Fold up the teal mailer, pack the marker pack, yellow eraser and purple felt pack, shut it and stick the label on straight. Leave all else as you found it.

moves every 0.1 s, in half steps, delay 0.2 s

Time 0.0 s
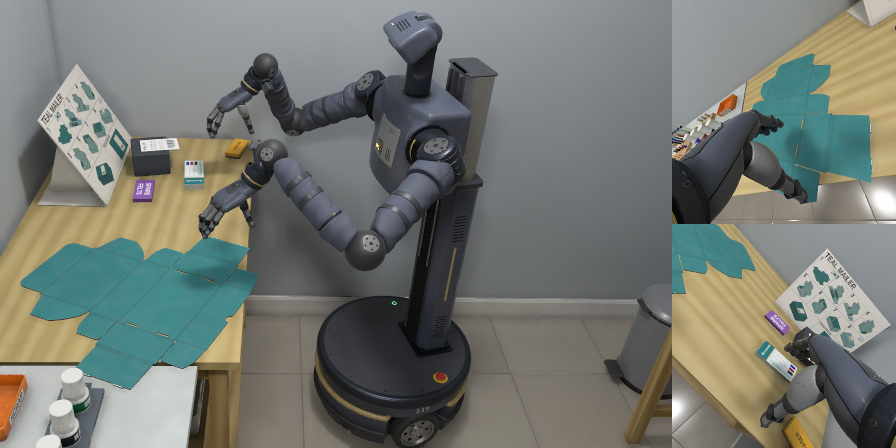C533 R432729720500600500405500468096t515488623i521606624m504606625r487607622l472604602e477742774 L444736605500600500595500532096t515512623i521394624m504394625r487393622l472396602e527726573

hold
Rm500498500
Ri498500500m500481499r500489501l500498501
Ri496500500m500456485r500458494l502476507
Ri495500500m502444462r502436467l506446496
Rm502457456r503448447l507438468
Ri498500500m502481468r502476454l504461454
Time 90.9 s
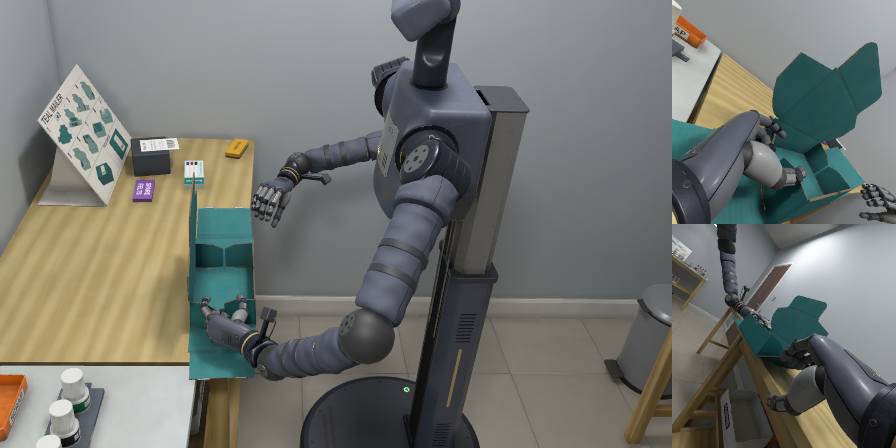C533 R466759649472570435472429436057t515511625i521583626m504583625r487583622l473586609e556714695 L449752551487510599599506513036t525487625i517417625m506456573r490459565l478461558e521697469

R449488472491528506500e501522462
R466464458496514502500e506506485
R485448447e512498501
R500446440e517494504
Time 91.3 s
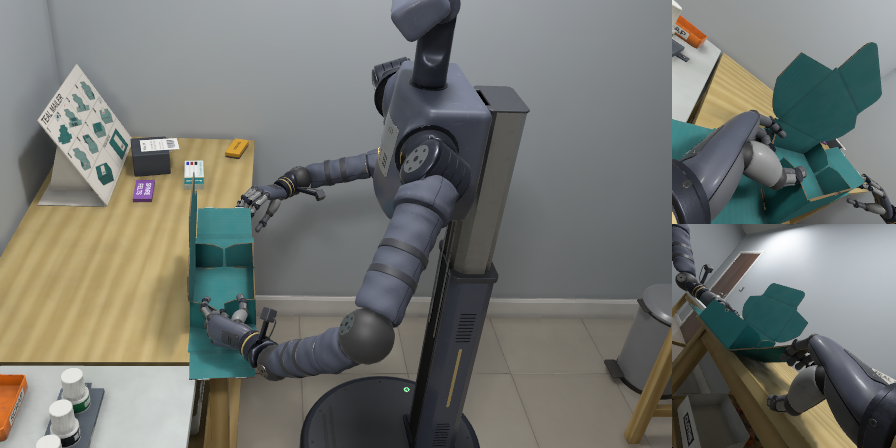C533 R455759646453562437463421450057t515511625i521583626m504583625r487583622l473586609e556721685 L449752551487510599599506513036t525487625i517417625m506456573r490459565l478461558e521697469

R503450435499500502500e512496503
R502460429497498501500
R503470425496494502500
R502476422496492502500
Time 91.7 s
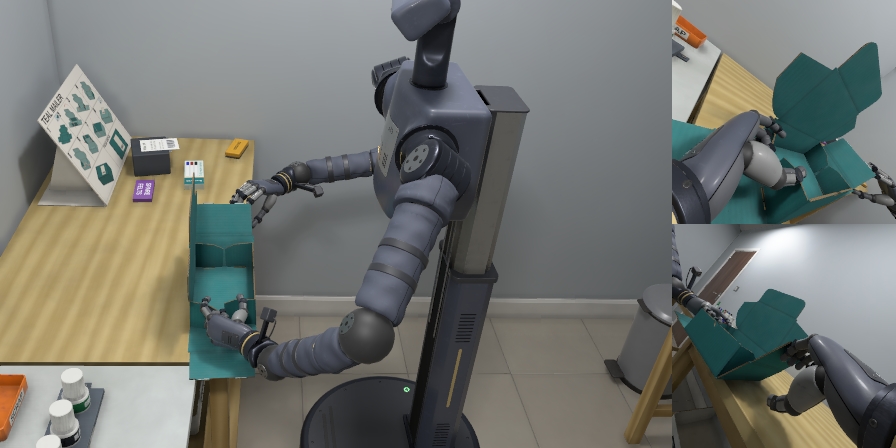C533 R454747633452562438462421451057t515511625i521583625m504583625r487583622l473586609e559720685 L449752551487510599599506513036t525487625i517417625m506456573r490459565l478461558e521697469

R501486421499492502500
R497496426504490498500
R494506441508482496500i502503500e450498517
R488510461511472495500i502504500e427492530
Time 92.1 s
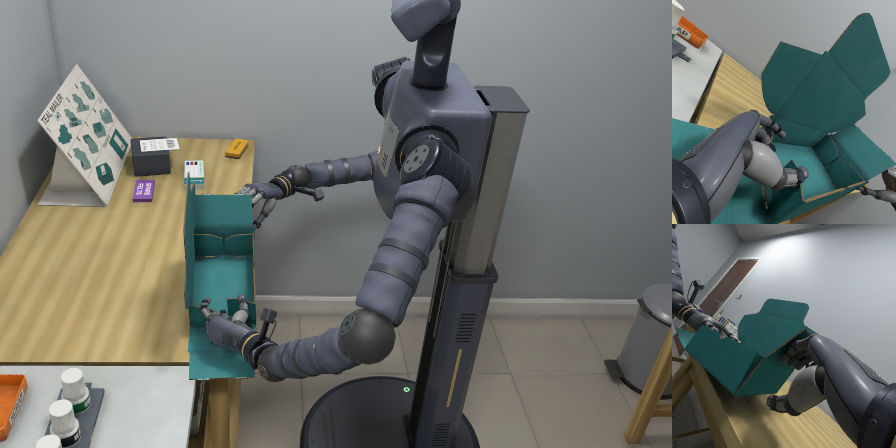C533 R454742617454560435465420452056t515511625i520581625m504583625r487583622l473586609e557723683 L449752551487510599599505513038t528489624i517417625m506456573r490459565l478461558e521697469

R484518470512462493500
R480524472514460493500i503502501 Lt486498500
R481528470517460492500m501501500 Lt486496500i500503500m500500499r500500499
R483532472521458495500m501502500 Lt486492500i500505500m500500497r500500498l501500499
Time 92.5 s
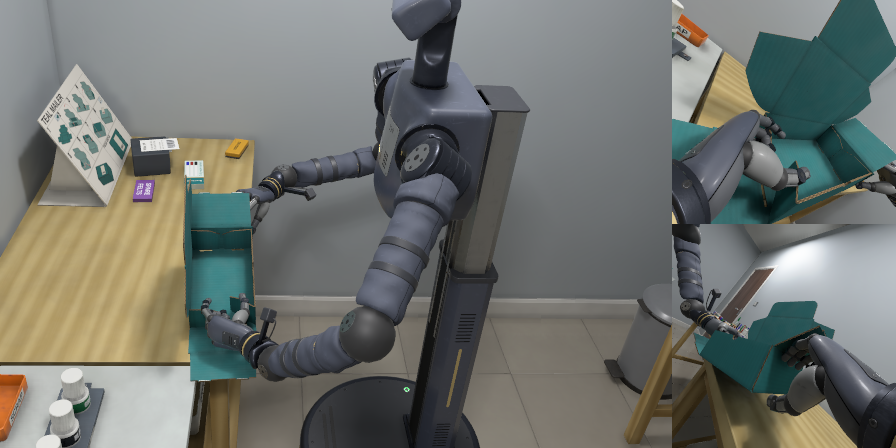C533 R453742610466564430473423443058t515511625i519585625m503582625r487583622l473586609e544722687 L450752551487510599599504512039t530491624i516417625m506456573r490459565l478461558e521697468

R485534473523460494500i504499501 Lt485490500i499507500r500500497l501500497
R487532472528462495500i504501501m501503500 Lm500500497r500500497
R489530473534466496500i505504501 Lt485493501i499502500m500500497r500500497
R486522478540474498500i505506501m501504500 Lt487495500r500499498l500499499
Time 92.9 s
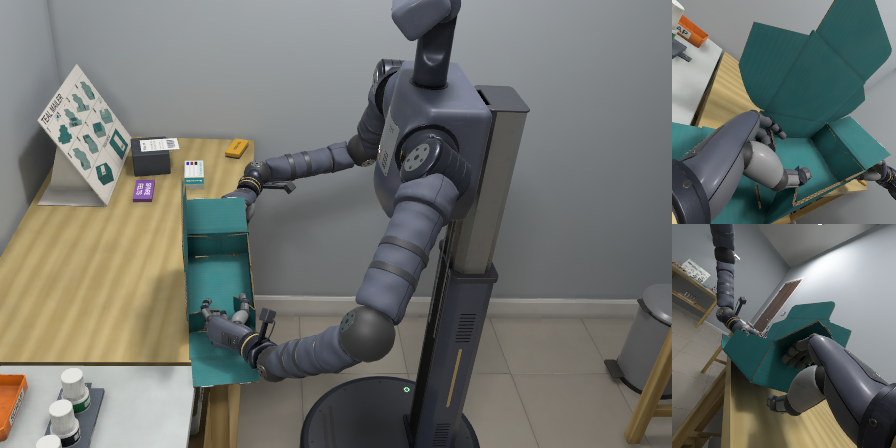C533 R449745608487570430487429431055t515511625i519580625m504581625r487583622l473586609e526720688 L449752550488510599599504512038t531491624i517420625m507456571r490460564l479461557e521696468

R490520479542478499500i504509501 Lt487496500i498500500m500500499
R495518479542482499500i503511501m500505500 Lt487497500i498500500m500500501r500500501l500500501
R494514484543488500500i502510500m500506500 Lt489504500i498499500m500500502
R496508488545492501500i501508500m499507500 Lm500500503r500500502l500501502
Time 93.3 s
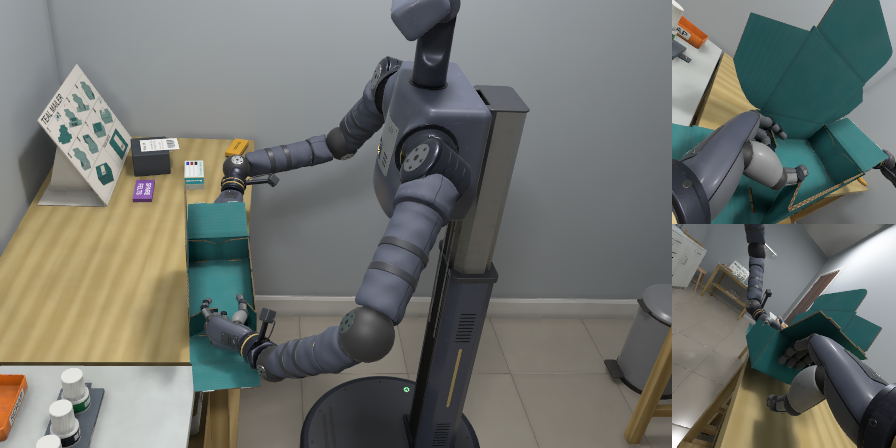C533 R447750606500585447501447415054t515511625i524578626m505580625r487583622l473586609e512715688 L449752550488511599599505512031t526484624i518419626m507456568r490459561l479460555e521697468

R497506491539494502500m499508500 Li497502500
R497506491532496502500i499504500m499509500 Lm500500503r500500502l500500502
R497506491523498501500i498502499m499509500 Lt499502500
Ri498500499m499509500
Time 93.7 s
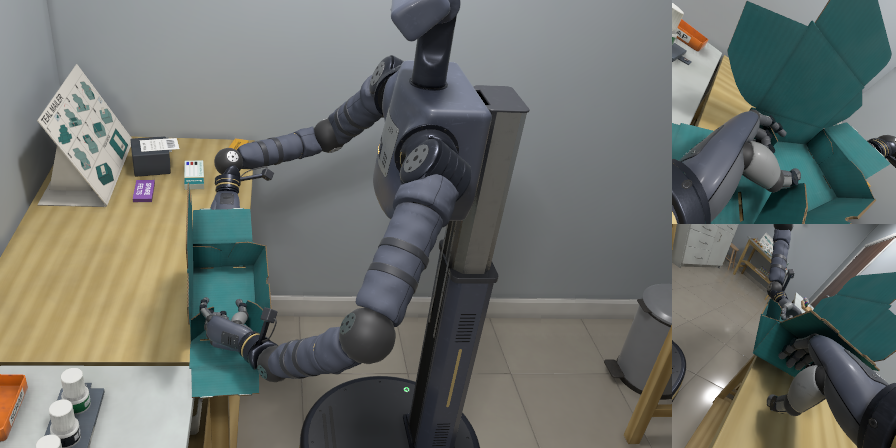C533 R446752606502596472508472404057t515511625i525586626m505580625r487583622l473586609e503711688 L449752551486511598599507513037t516487624i518414625m507457570r490459563l479461557e521697469

R498504492508500498500i497497500 Lt499500500
Ri497496500m498509501 Lt500498500i497507500m500499500
Ri498496500m498509501 Lt500496500i497509500m500499499r499500498l500500498
Rm498509501 Lt500496500m500499498r500500497
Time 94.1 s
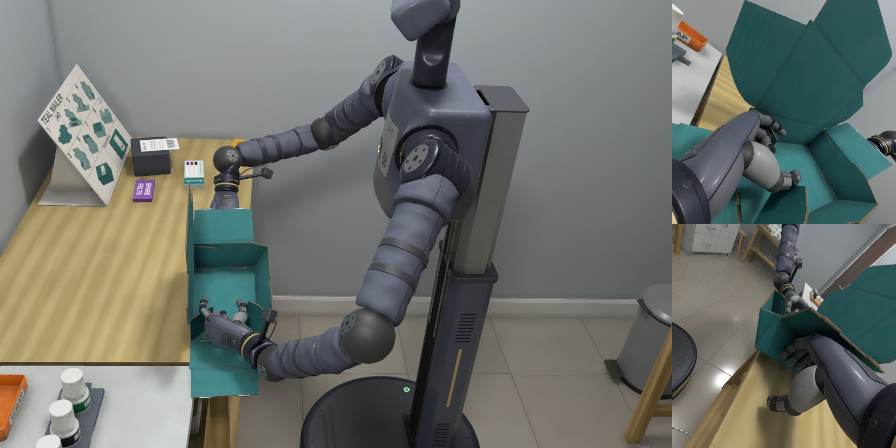C533 R446753607501598481508481402059t515511625i523587625m505581624r487583622l473586609e501709688 L449752551486511598599507513038t515488624i518413625m507457571r490459564l478461558e521697469

Rm498509501 Lt500498500m500499498l501499498
Rm498510501 Lt500501500i497506500m500499498r500499498l501499498
Lt500502500i497504500m500499500l500500499
Lt500503500i497503500m500500501r500500501
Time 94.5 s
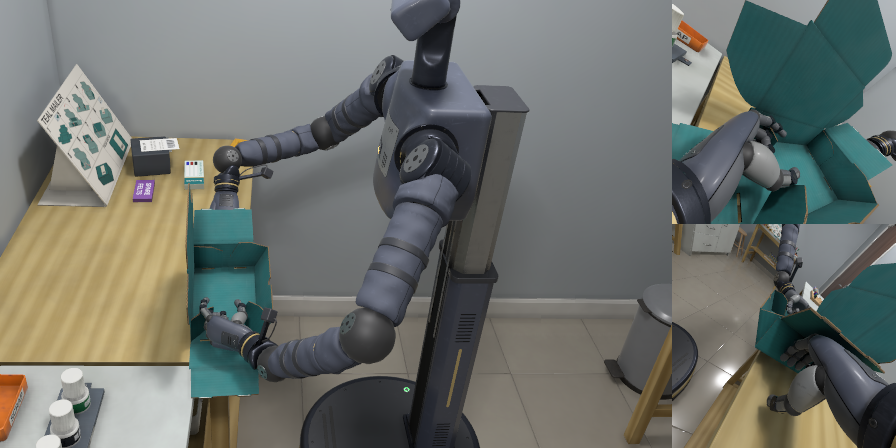C533 R446753607501598481508481402057t515511625i521583625m504582625r487583622l473586609e501709688 L449752550486511598599507513033t515484624i518416625m507457569r490459562l478460556e521697469

Lm500500502l500501501
Lt500502500m500500503r500501502l501500502
Lt500502500i497503500r500500502
R498506492 Li498503500
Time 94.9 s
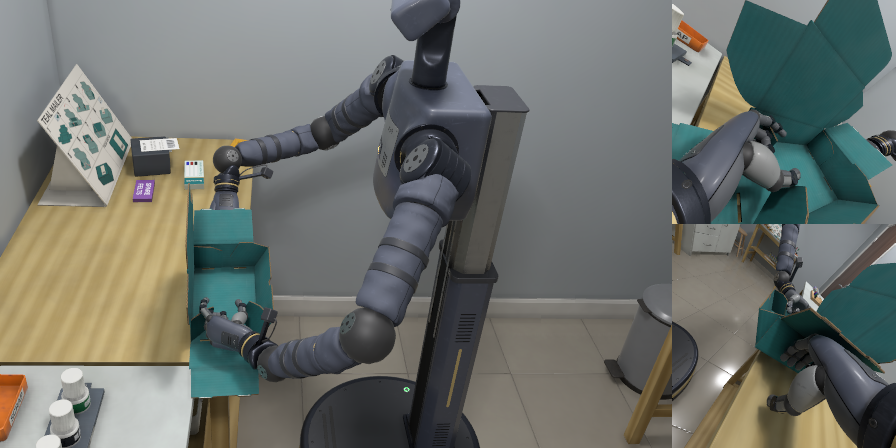C533 R446753607501598481508481402057t515511625i521583625m504582625r487583622l473586609e501709688 L449752550486512598599507513036t516486624i518415625m507457569r490459562l478460555e521697469

R498512499 Lt499504500i498502500m499500502r500500502l500500502
R498516506 Lt499505500i498501500
R498516511 Li498500500m500500502r500500502
R497514519503498499500 Lt500504500i497501500m500500503r500500502l500500501
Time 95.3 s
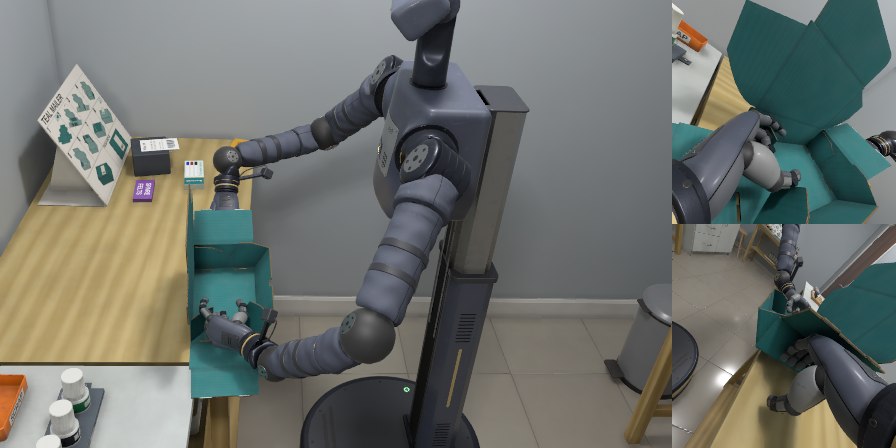C533 R446754607501598481508481402058t515511625i521583625m504584626r487583622l473586609e502709688 L449753551486511598599507513038t516488624i519413625m507457571r490459564l479460557e521697469

R497510529 Lt500504500i496502500l500501501
R499506538m500503500 Li495503501m500499503
R498504542m501499500e508484524 Lt499503500
R498500542m501497499 L501512498i494503500m500498503
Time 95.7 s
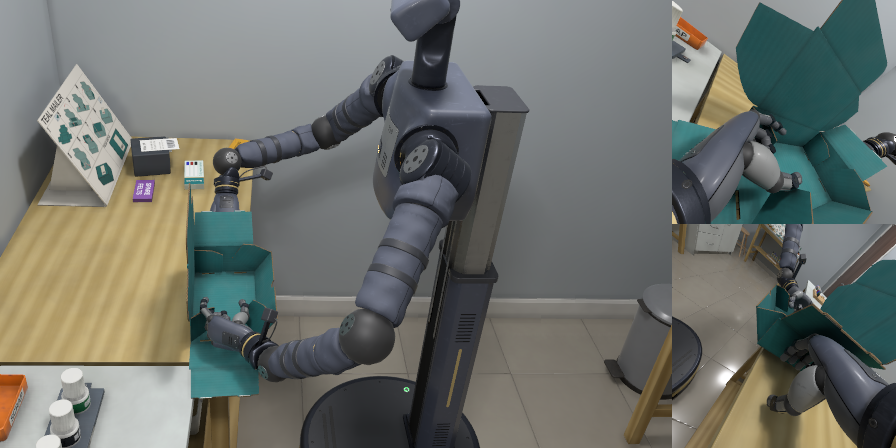C533 R446756611502598482509482402061t515511625i521583625m502590626r487583622l473586609e503709689 L449753551487511598599507513042t516492624i520411625m506458573r490459566l479461559e521698469

R499496545m501496499 Lt499498500i495504500m499498501r500500499
R501492552m501496499 Lt500490500i497510500m499498499r500500498l500499498
R501484563m501496500 Lt501483499i498516499m500500498r500500497l501500497
R502478572 L501506491t501484499i498517499m500500497r500500497l501499497
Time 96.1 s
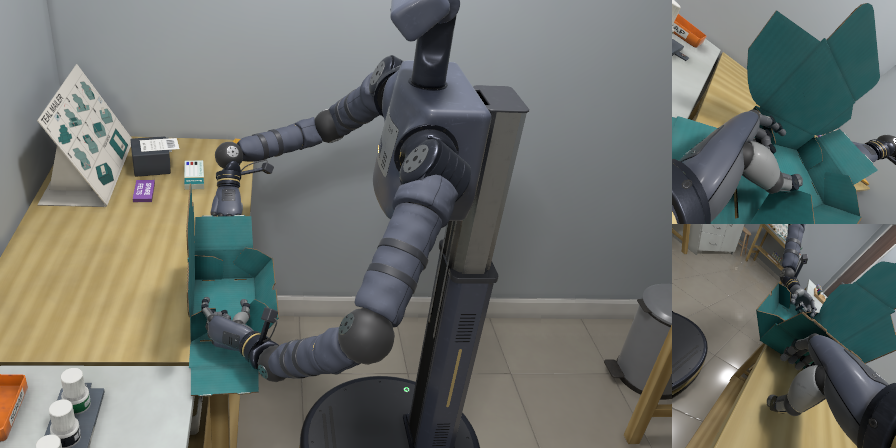C533 R446756621502598483509482402060t515511625i521583625m503587625r487583622l473586609e505706695 L450753552487511599599506512044t515494625i518412626m507458573r490459566l479461560e521698469

R505474575500502500500m500498500 L502500482t500493499i497511498m500500497r500500497l501499497
R507466565503508499500 L503494478t499503500i497502499m500500497r500500497
R512458547507518497500 L501488474t499508501i497496500m500499498r499500497l500500498
R512450525509528497500 L502482472t500509501i498492501r499500497l500500498
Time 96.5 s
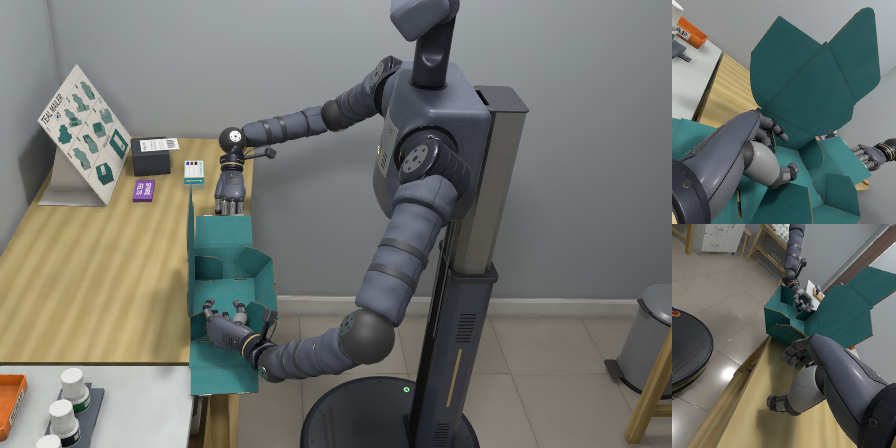C533 R447752636501598482508482402058t515511625i521583625m504584625r487583622l473586609e510700703 L450753550487511599599506512020t516477624i518426625m507459568r491459563l479460556e521697468

R511450505511534498500 L501476469t500507500i499493500m500498500r500499498l500499498
R512450493511536498500 L502470472t500506500i499495500r500499500l500499500
R512452489511536498500 L502466472i500496500m500499502r500499501l500500502
R512454489511534498500 L500464471495502497500t500506500i500495500m499500506r500501504l500501504
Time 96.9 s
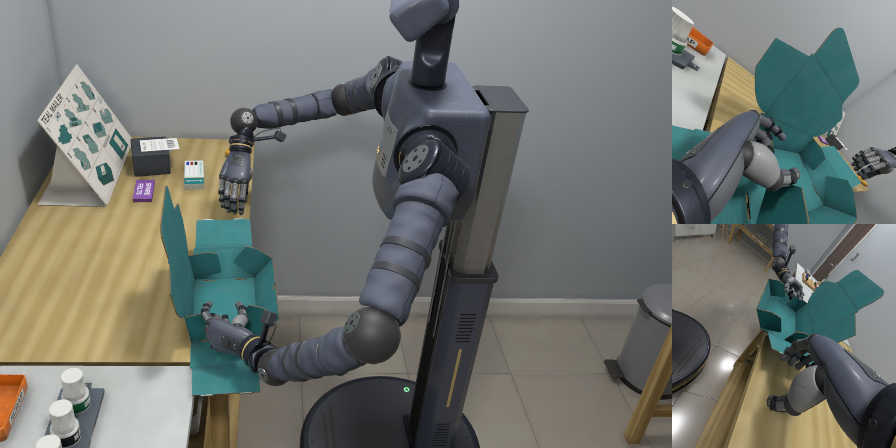C533 R449742642500599489489489401058t515511625i521583625m504583625r487583622l473586609e516691711 L450749544487511599599505512032t515486625i516420626m507458566r490459559l479460554e523692464

R511454488509534497500 L497462469486506493500t500504500m499500506r500501503
R508460488508530498500 L494462469477510492500m500500506l500500503
R506470492506522499500 L491464474471514490500r500500502l500500502
R503482495504514498500 L491466477469514489500m500500501r500500502
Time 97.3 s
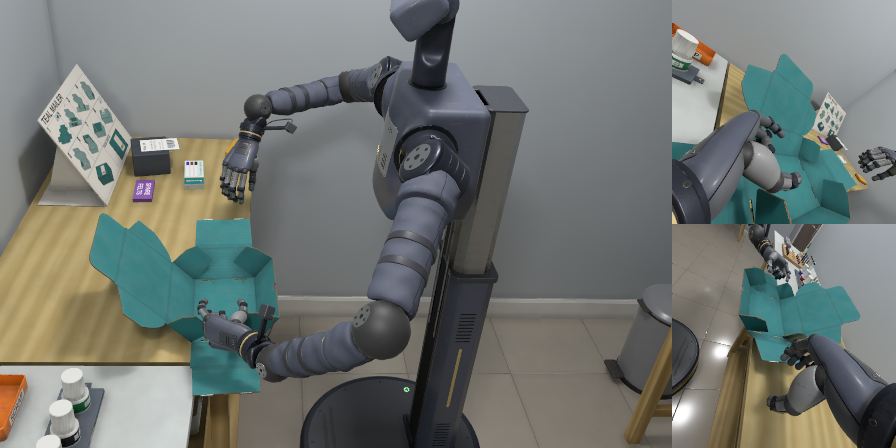C533 R451731640500600497464497407058t515511625i521583625m504583625r487583622l473586609e518684716 L450741538489516598599502510041t515492624i515414625m506457572r490460563l478460557e526684459

L490466479467514488500r500500502
L492470480470514487500r500500502
L491474482473512489500l501501501
L493482486481508492500
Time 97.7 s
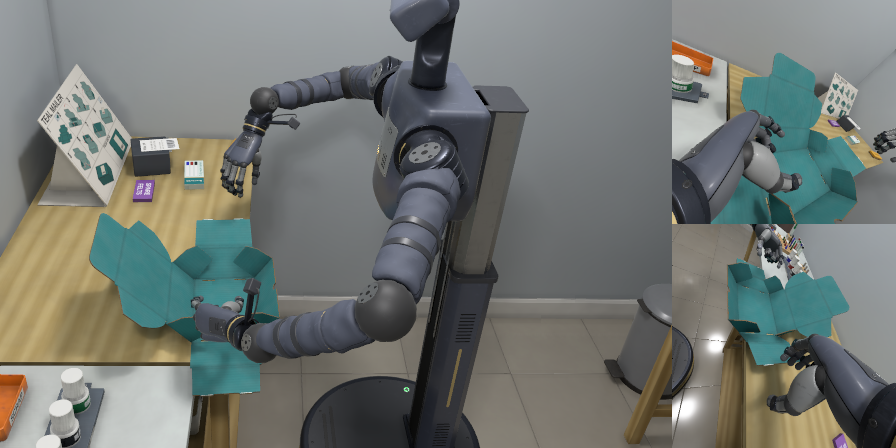C533 R452727639500600500454501411058t515511625i521583625m504583625r487583622l473586609e518682717 L449735532501538592600495501043t515493624i515414625m506457574r490460565l478460559e525669454

hold
hold
L500498500
hold
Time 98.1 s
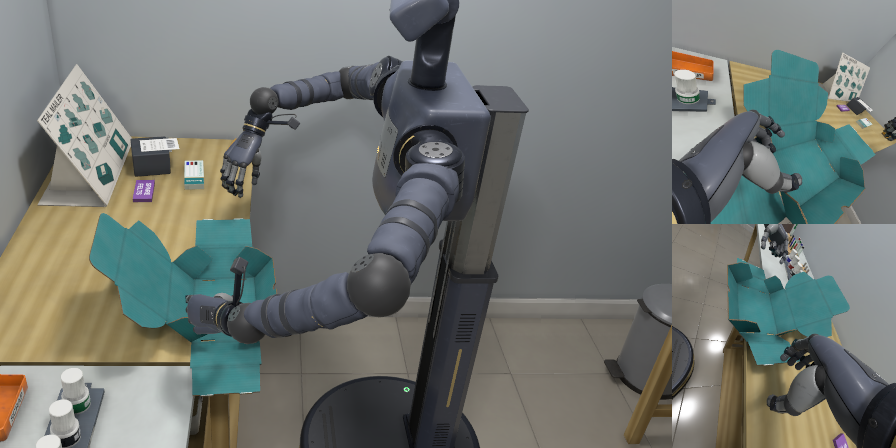C533 R452727639500600500454500411058t515511625i521583625m504583625r487583622l473586609e518682717 L448731529509550586599489496043t515493624i515414625m506457574r490460566l479461560e522658454

hold
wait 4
R503498499 L503500499
hold
hold
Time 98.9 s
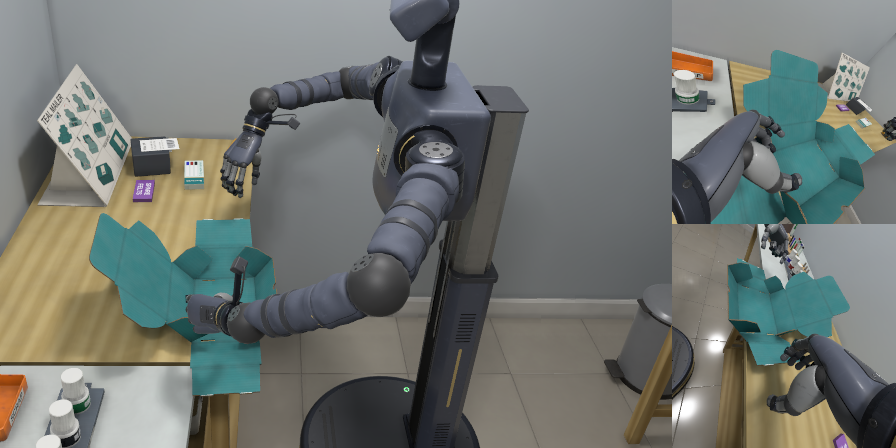C533 R452727639501600500454500411058t515511625i521583625m504583625r487583622l473586609e518682716 L448731529509550586599489496043t515493624i515414625m506457574r490460566l479461560e522658454

hold
Rt500495500i500504500m500505500r500505500l500504499 L499500502495506504500
Rt500487500i500513500m500513500r500514500l500509498 L498500506492512509500
Rt500483499i500515500m500516500r500517500l500512496 L498502511489518512500
